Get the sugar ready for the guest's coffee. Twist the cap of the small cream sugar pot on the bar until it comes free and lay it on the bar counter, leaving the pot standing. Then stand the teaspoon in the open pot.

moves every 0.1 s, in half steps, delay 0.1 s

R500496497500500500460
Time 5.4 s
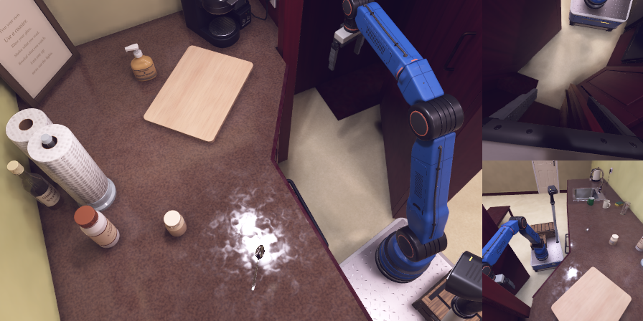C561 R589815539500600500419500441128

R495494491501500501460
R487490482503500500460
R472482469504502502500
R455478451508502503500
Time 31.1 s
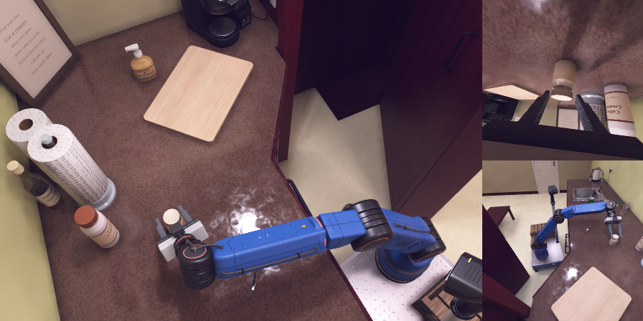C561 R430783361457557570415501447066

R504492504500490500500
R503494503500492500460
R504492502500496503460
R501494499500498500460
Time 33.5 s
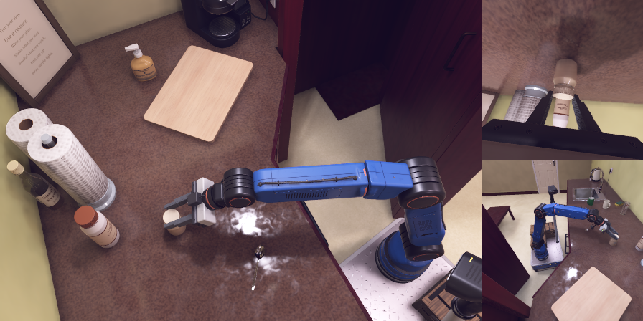C561 R428783358419559491512501401050

R499522493504446496500
R498522491506446497500
R499522490504446499500
R499520490504446499500
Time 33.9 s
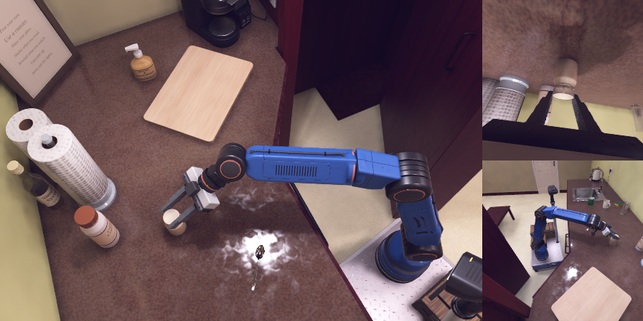C561 R429783357429559461549502413050

R500520492504446499500
R500520492504446499500
R502520493504454499500
R500518494504464499500
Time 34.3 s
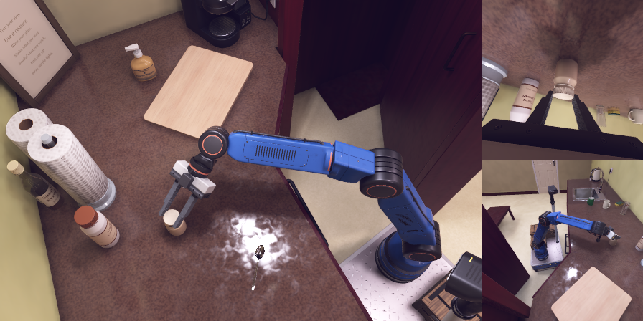C561 R430783356449559437579502439050

R501510499500478500500
R501498501496490498500
R501492501496498498500
R501484499
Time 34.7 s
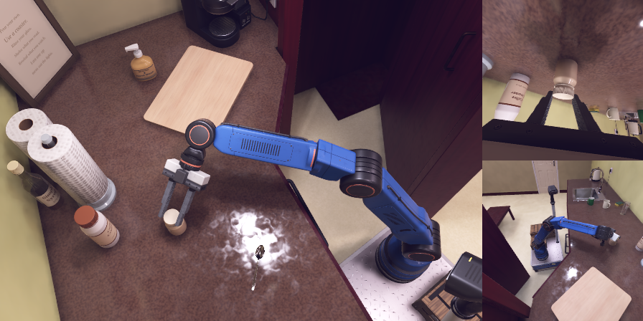C561 R430783356462558428588500453050

R503476500
R503472500
R503478500
hold
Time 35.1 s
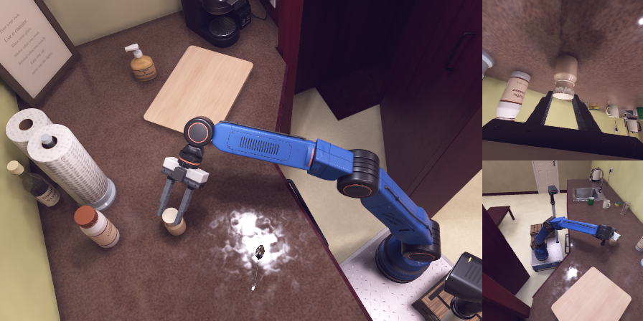C561 R430779356462557428588500453050

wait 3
R504494499
hold
R503492497
hold
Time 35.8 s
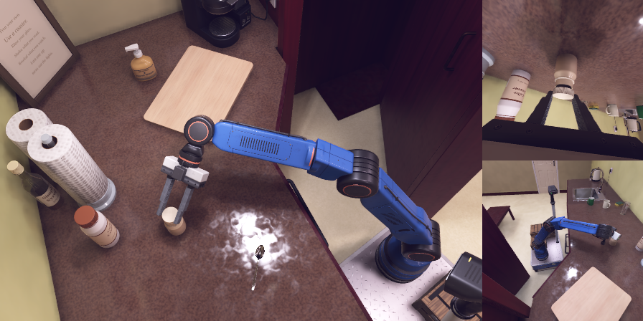C561 R430778356462557428588500453050

hold
hold
R514496498
R529496493
R552492485
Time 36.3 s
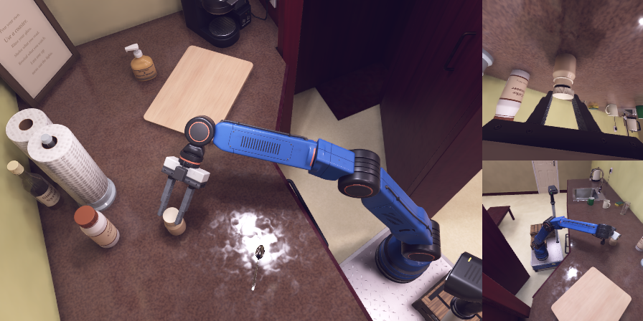C561 R432778355462557427588500453050

R569494477
R588496471
R593508471
R573540479
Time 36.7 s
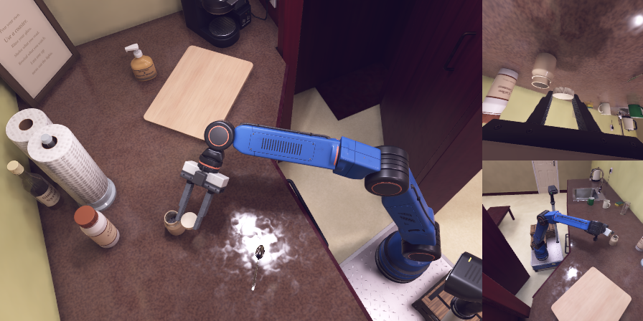C561 R448779350461557427588500453050

R543572488
R519582494
R509572498
R503554500
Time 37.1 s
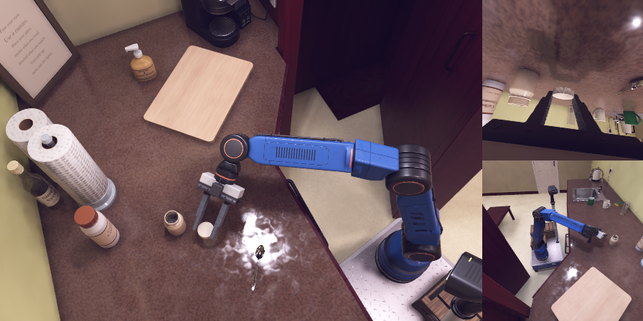C561 R456794348461557427588500453050

R501534499
R501522499
R501514499
R503506500
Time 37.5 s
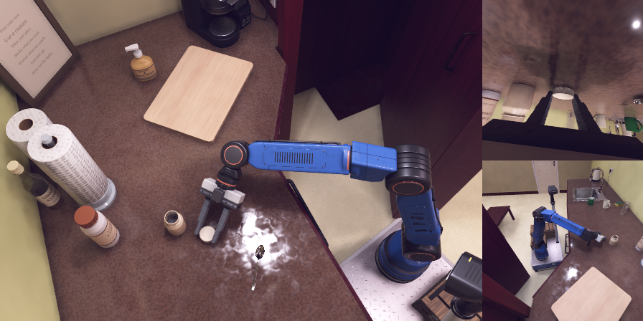C561 R456802348462557428588500453050

hold
hold
R501498499500500500516
hold
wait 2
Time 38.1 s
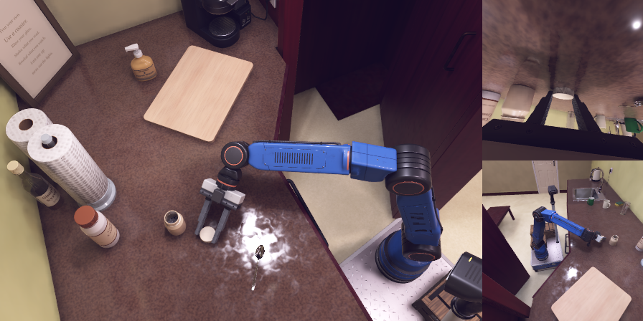C561 R456803348462557428588500453055

hold
hold
R503494500
R504484502
R508472503503500500500
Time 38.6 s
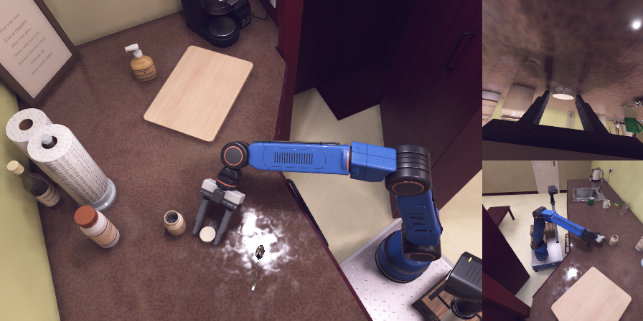C561 R456803348462557428588500453066

R521458497510496496500
R537450485519494494468
R558468457535490487500
R574494435548486481500
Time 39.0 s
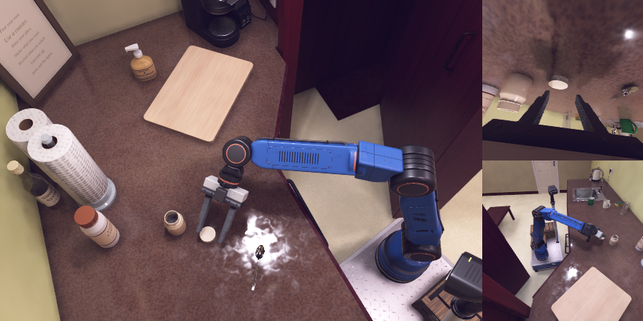C561 R462795346466566433590502456066

R578506426552484480500
R580504427553484478500
R581502428555484480500
R577502430553482478500
